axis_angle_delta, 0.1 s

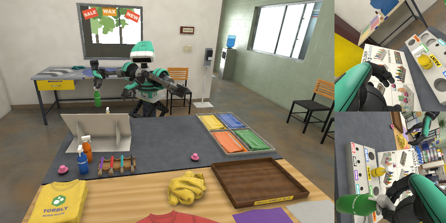R 495 -134 290, 45 1 -89, 2 100 2, 12, tips 16 33 123, 24 60 125, 7 61 124, -10 43 56, -22 42 51. L 499 279 289, 12 2 -99, -82 57 -9, 44, tips 14 -17 125, 24 -76 125, 7 -76 125, -10 -40 66, -21 -39 59. Base. Camera 1406 1313 806, -73 -54 -41, -61 79 4

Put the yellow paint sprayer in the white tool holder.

right position: 0.0 -0.3 0.0; rotation: 0.99 0.16 -0.04 0.2; gripper: 0.0; thumb: 0.3 2.3 -0.9; index: -0.3 -1.4 -0.5; middle: -0.1 -0.9 -0.4; ring: 0.0 -0.1 0.0; little: 0.0 0.0 0.0
left position: 0.0 -0.3 0.1; rotation: 1.00 0.05 0.00 0.1; gripper: 4.4; thumb: 0.0 0.0 0.0; index: 0.0 0.0 0.0; middle: 0.0 0.1 0.0; ring: 0.0 0.0 0.0; little: 0.0 0.0 0.0
base: 0.4 -2.4 2.8
